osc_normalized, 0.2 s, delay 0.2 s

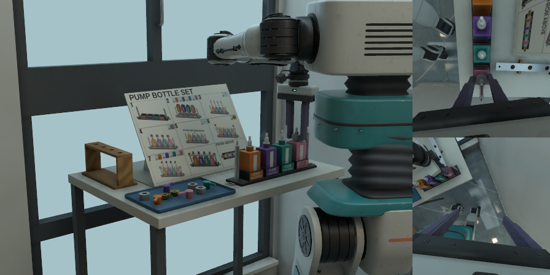R 315 -199 421, 0 0 -100, 0 -100 0, 128. L 477 62 113, 0 0 -100, 76 65 0, 39. Base. Camera -1168 563 465, 97 -12 -21, -12 -99 0

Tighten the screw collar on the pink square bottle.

[0.000, 0.000, 0.000, 0.000, 0.000, 0.000, -1.00, 0.001, 0.001, 0.001, 0.000, -0.001, 0.340, 0.38, 0.000, 0.000, 0.000]
